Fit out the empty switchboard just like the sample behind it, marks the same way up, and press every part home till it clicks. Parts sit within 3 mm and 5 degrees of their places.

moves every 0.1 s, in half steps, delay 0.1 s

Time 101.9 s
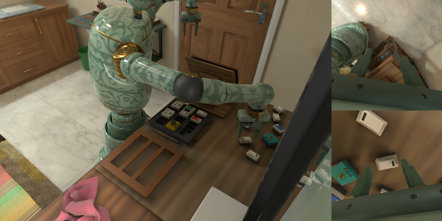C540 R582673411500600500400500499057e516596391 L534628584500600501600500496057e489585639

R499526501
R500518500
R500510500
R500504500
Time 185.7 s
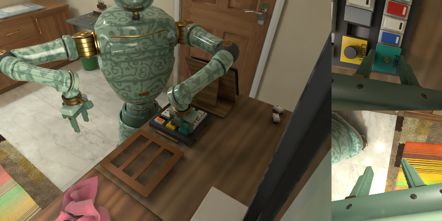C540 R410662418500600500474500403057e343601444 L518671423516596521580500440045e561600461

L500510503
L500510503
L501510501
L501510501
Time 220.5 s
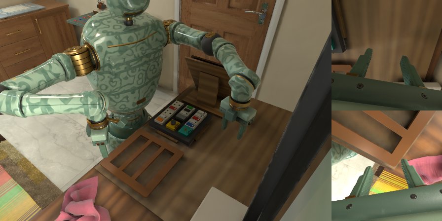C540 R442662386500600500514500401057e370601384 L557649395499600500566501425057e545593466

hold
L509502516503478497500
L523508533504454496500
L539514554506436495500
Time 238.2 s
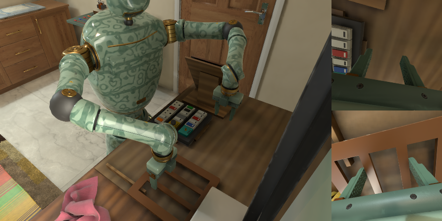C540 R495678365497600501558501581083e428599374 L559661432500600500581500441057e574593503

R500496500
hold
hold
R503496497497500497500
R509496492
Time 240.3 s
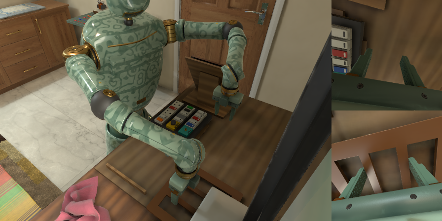C540 R512680352494600503559501581083e452606384 L560661432500600500581500441057e574593503

R496496504
R490496509
R481494515500500500500
R472492520501500501500
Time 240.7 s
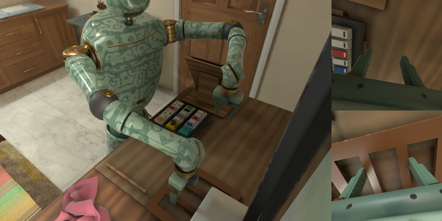C540 R510680354494600503558501581083e452606384 L560661432500600500581500441057e574593503

R462492527504500502500
R456492532
R452492536501500501500
R450494538503500503500
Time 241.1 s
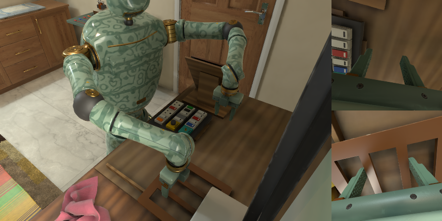C540 R502679359493600504558501581083e442602379 L559661432500600500581500441057e574593503

R453492535503500503500
R458492531503500503500
R465492524
R475494517501500501500
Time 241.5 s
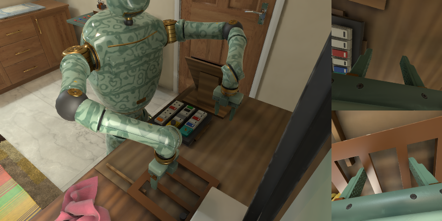C540 R493678366491599506558501581083e432599375 L559661432500600500581500441057e574593503

hold
R501498501
R506496497
hold
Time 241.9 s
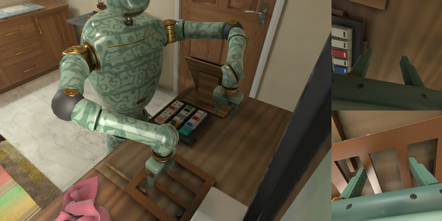C540 R492678367490599507558501581083e429598375 L559661432500600500581500441057e574593503

R500496500
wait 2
R500486500
R500466503
R503446521499514499500
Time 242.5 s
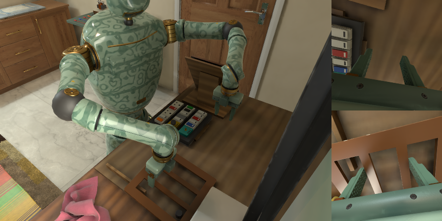C540 R492677367490599507558501581083e430598375 L559661432500600500581500441057e574593503

R508432553497536497500
R511436588497550497500
R509452619497552497500
R512472636497552497500
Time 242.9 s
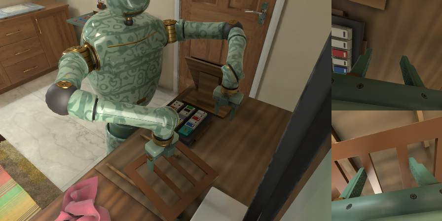C540 R493665377493600506575501566083e427592375 L559661432500600500581500441057e574593503

R513484641497552497500
R520492642499554499500
R526496640499552499500
R536498636499552499500
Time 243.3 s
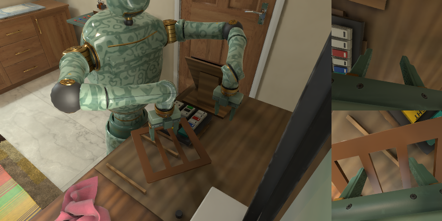C540 R497661406497600506595501530083e432592376 L559661432500600500581500441057e574593503

R544500633497552497500e599514542
R556504628496554498500e610514557
R567506623497554500500e612518571
R571508612497552500500
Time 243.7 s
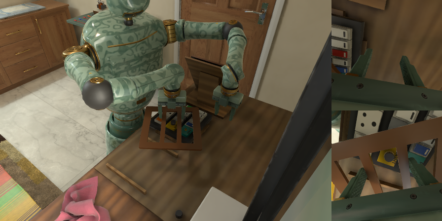C540 R506661433500600503600501490083e452595384 L559661432500600500581500441057e574593503

R568512598497552500500
R558518572496550498500
R546524547497544500500
R529524525497530500500
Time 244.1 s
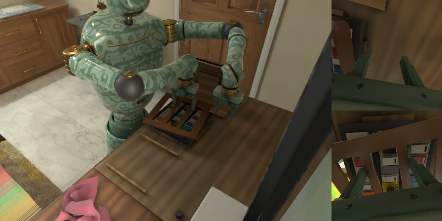C540 R520664453500600501588501453083e471600400 L560661432500600500581500441057e574593503

R511522512
R503514503
R499506501
hold
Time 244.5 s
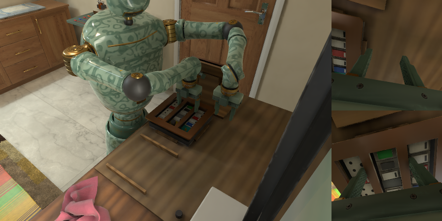C540 R524669456500600500581500442083e474604404 L559661432500600500581500441057e574593503

hold
R499498499
R499500499500502503500
R499504496
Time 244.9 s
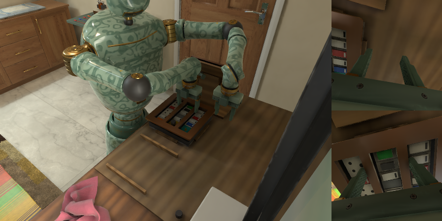C540 R524669456500600500581500442083e474604404 L559661432500600500581500441057e574593503

R499504499501500501500
R499504499503500497500
R497504500504500496500
R497504500506500497500
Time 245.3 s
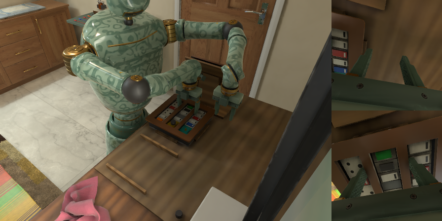C540 R524671456501600503581501441083e474605403 L560661432500600500581500441057e574593503

R500502503506500497500
R503502503503500497500
hold
R503502503503500500500
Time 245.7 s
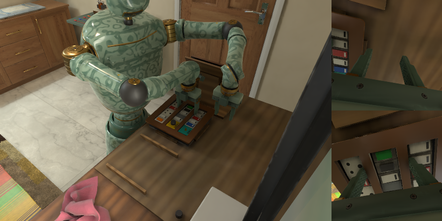C540 R524671456503600505581500441083e472607402 L559661432500600500581500441057e574593503

hold
hold
R500498500499500501500
hold
hold
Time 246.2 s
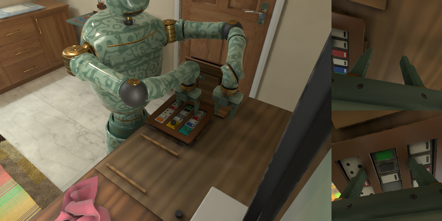C540 R524671456503600506581501441083e472607401 L559661432500600500581500441057e574593503

hold
R499500501500500500510
R499500501500500500508
hold
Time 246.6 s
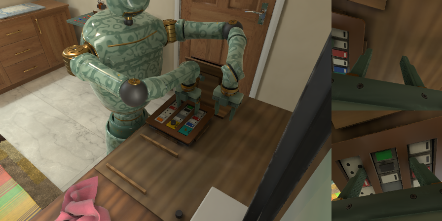C540 R524671456503600506581501441094e472607401 L559661432500600500581500441057e574593503

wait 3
R500498500
R500496503501498499500
R495494494500498500500
R477498472494500505500
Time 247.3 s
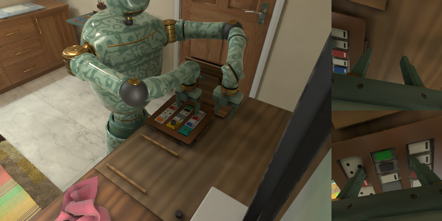C540 R524671456503600506581501441091e472607401 L559661432500600500581500441057e574593503

R466502455490500509500
R465502450
R470502462
R485500481
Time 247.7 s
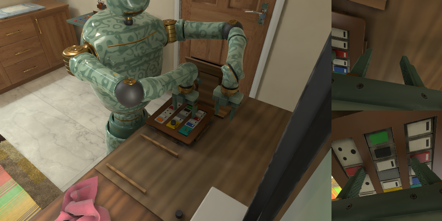C540 R518671448499600501581501442091e468605397 L559661432500600500581500441057e574593503

hold
hold
hold
R499498501500500500465
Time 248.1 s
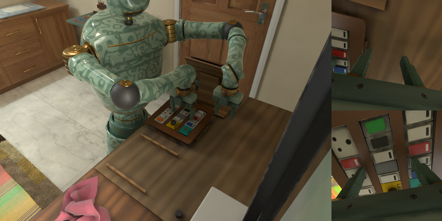C540 R516671446499600501581501442091e466605395 L560661432500600500581500441057e574593503

hold
hold
hold
R497500500499500499500
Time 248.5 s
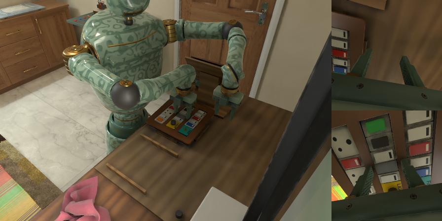C540 R516671446499600501581502442056e466604395 L559661432500600500581500441057e574593503

R494502497496500498500
R493502495
R496506498
R499508501
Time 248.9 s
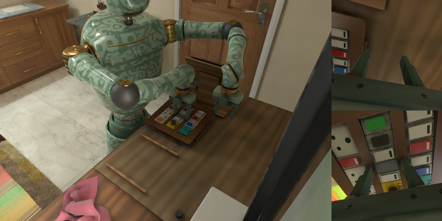C540 R516671445500600500581500442056e466604395 L559661432500600500581500441057e574593503

R500508503
R500510503
R501510504
hold
R503510506
R503512506
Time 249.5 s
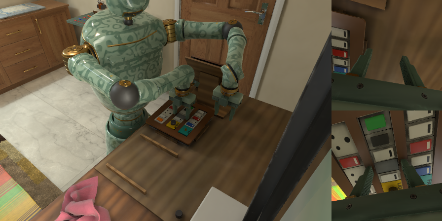C540 R516672445500600500581500442056e466604395 L559661432500600500581500441057e574593503

R503514506
R500508503
R497486500
R497478497
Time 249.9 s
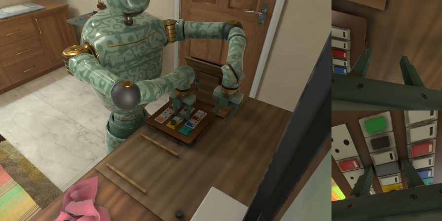C540 R516673446500600500581500442056e466605395 L560661432500600500581500441057e574593503

R499482499
hold
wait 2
R500502500
R499506499
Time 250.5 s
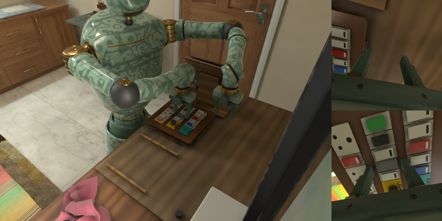C540 R516670445500600500581500442056e466604395 L559661432500600500581500441057e574593503

R499510499
R499510499
R500510500
R499512501
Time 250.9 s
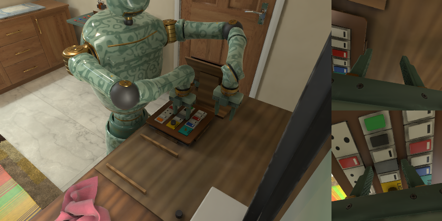C540 R516672445500600500581500442056e466605395 L559661432500600500581500441057e574593503

R499512501
R497512500
R497516500
R497522500
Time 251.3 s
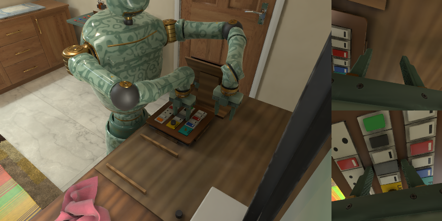C540 R516673445500600500581500442056e466605395 L559661432500600500581500441057e574592503

R497526500
R500530500
R500500500
hold
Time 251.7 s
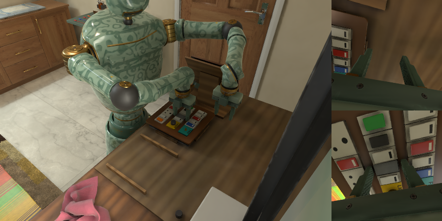C540 R516674445500600500581500442056e466606395 L559661432500600500581500441057e574593503

hold
hold
hold
hold
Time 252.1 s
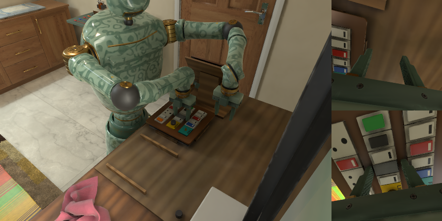C540 R516674445500600500581500442056e466606395 L559661432500600500581500441057e574593503

hold
hold
R499494501
R499476501
R498460489500496500500
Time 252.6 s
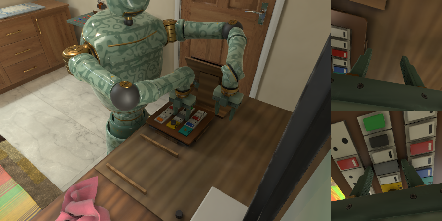C540 R516673445500600500581500442056e466605395 L559661432500600500581500441057e574593503

R496458457499486501500
R496464425499476501500
R494478399496472501500
R492488388496472501500
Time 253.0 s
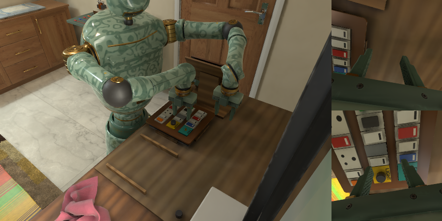C540 R515665434499600499588500452056e461599391 L559661432500600500581500441057e574592503

R493496384496472501500
R493498384496472501500
R493498384496472501500
R493498384496472501500
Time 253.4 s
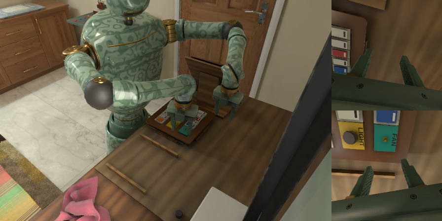C540 R514664409499600496596500471056e450595383 L559661432500600500581500441057e574593503

R492498382496472501500
R490500384494472500500
R493500384494472500500
R493498384494472500500
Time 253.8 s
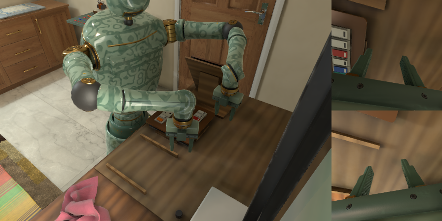C540 R512664384499600493600500492056e443593380 L559661432500600500581500441057e574593503

R495498385494472500500
R493500384494472500500
R493504384494472500500
R493508387496472498500
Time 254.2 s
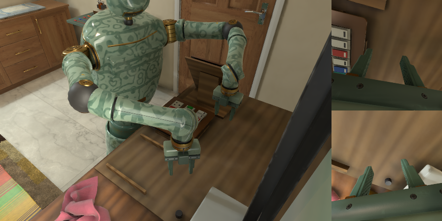C540 R510664359500600491599501512056e441594379 L559661432500600500581500441057e574593503

R494516394494470497500
R496522411493470498500
R497530435493472498500
R499532460496476498500
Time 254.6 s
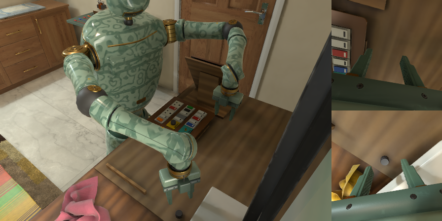C540 R509668338503599488594501533056e445599380 L559661432500600500581500441057e574593503

R499528482496486498500
R503520497
hold
hold
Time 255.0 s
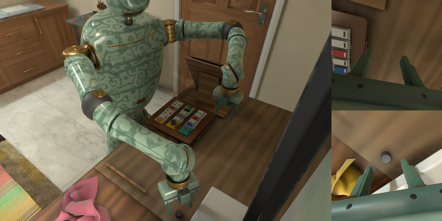C540 R509674334505599487591501541056e447604381 L559661432500600500581500441057e574593503

hold
R499512501
R496526501
R496538501
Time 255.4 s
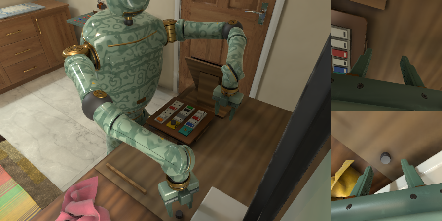C540 R509675334505599487591501541056e447605381 L559661432500600500581500441057e574592503

R497538500501502499500
R500528503
R501514501500500500500
R500504500
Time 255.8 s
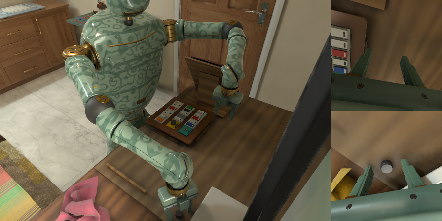C540 R508682335505599488592500540056e448610382 L559661432500600500581500441057e574593503

hold
hold
R499498501500500500460
R499498501500500500460
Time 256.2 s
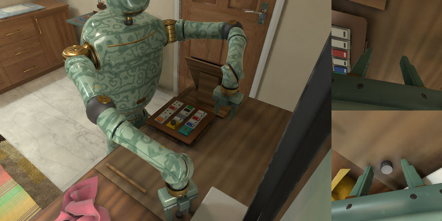C540 R508683334505599487591501540054e449610382 L559661432500600500581500441057e574593503

R500498500500500500461
hold
R500490503
R497474503
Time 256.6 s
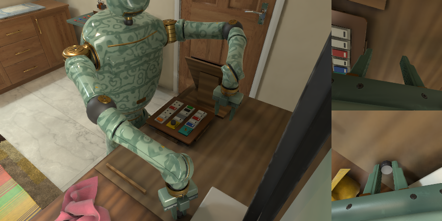C540 R508683334505599488591501540022e449610382 L559661432500600500581500441057e574593503

R500450511500512500500
R500428527500534500500
R505420555500548500500
R508430588501554501500
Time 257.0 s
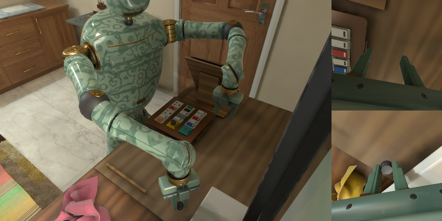C540 R509671338503599486597500525022e445603380 L559661432500600500581500441057e574593503

R510452614501556501500
R513472626501556501500
R515486631501556501500
R515494631503556500500
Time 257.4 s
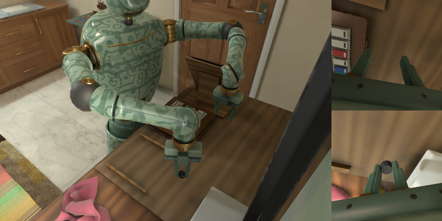C540 R512662362498599485599500486022e442593379 L559661432500600500581500441057e574593503

R513500632503556500500
R513500635501556501500
R513502632501556501500
R515502634501556501500
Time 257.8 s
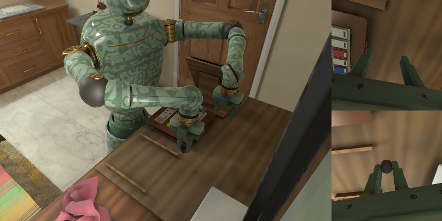C540 R515662389493599487585499448022e448592382 L559661432500600500581500441057e574593503

R513504626501554501500
R512504617501554501500
R510508597503552500500
R507512572501546499500
